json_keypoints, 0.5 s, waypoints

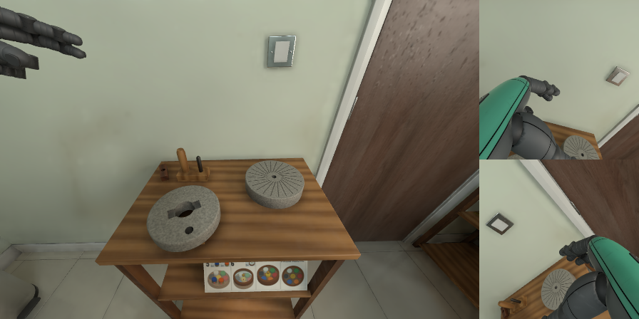R 393 -317 460, 29 89 -35, 89 -38 -23, 96, tips 15 -12 123, 21 106 124, 4 106 125, -13 107 122, -28 104 102. L 378 263 441, 40 -82 -41, -91 -41 -9, 96, tips 15 12 123, 23 -106 124, 6 -106 125, -10 -40 71, -22 -38 67. Base. Camera 176 11 437, 81 11 -57, 12 -99 -2
{"right": {"points": [358.1, -423.6, 502.4, 341.2, -294.6, 473.5, 444.8, -339.2, 446.5], "thumb": [15.0, -12.0, 123.1], "index": [21.1, 105.6, 124.2], "middle": [3.9, 106.3, 125.3], "ring": [-12.5, 106.7, 121.6], "little": [-28.1, 104.4, 102.2]}, "left": {"points": [329.1, 361.5, 490.2, 324.9, 239.7, 436.3, 430.4, 286.8, 446.4], "thumb": [15.1, 12.2, 123.0], "index": [23.2, -105.5, 124.3], "middle": [6.1, -106.2, 125.3], "ring": [-9.8, -39.9, 71.0], "little": [-21.5, -37.9, 66.8]}, "base": [0.0, 0.0, 0.000]}

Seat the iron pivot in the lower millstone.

{"right": {"points": [358.1, -423.4, 502.4, 341.2, -294.4, 473.4, 444.8, -339.0, 446.4]}, "left": {"points": [354.9, 354.3, 478.8, 355.4, 243.6, 412.4, 443.5, 278.2, 423.8], "thumb": [15.2, -2.7, 124.3], "index": [23.7, -88.6, 125.6], "middle": [6.1, -92.4, 125.3], "ring": [-9.8, -39.9, 66.2], "little": [-21.0, -39.4, 60.4]}, "base": [0.2, 0.0, -0.001]}
